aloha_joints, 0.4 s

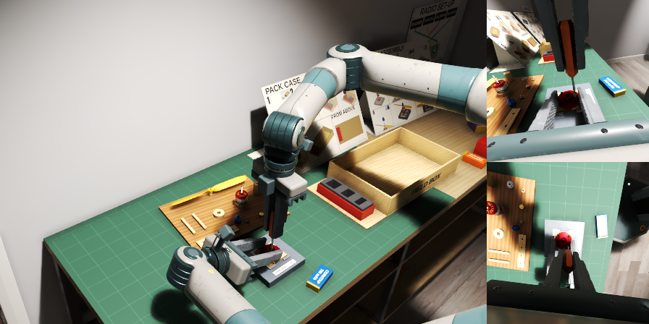R joints 83 30 -93 111 -98 86 -153, 539 -98 129, -1 0 -100, -82 58 0, 20. L joints 40 4 -37 62 -86 92 -87, 547 -113 47, -47 -80 -37, -86 51 0, 45. Torso joints 748. Base. Camera 392 681 835, 23 -80 -56, -95 -31 5
[0.695, 0.069, -0.638, 1.085, -1.507, 1.611, -1.515, 0.35, 1.457, 0.520, -1.628, 1.939, -1.702, 1.504, -2.671, 0.15, 0.748, 0.000, 0.000, 0.000]

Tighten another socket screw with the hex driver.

[0.697, 0.068, -0.640, 1.082, -1.511, 1.611, -1.515, 0.35, 1.447, 0.519, -1.634, 1.929, -1.712, 1.496, -2.705, 0.00, 0.748, 0.000, 0.000, 0.000]
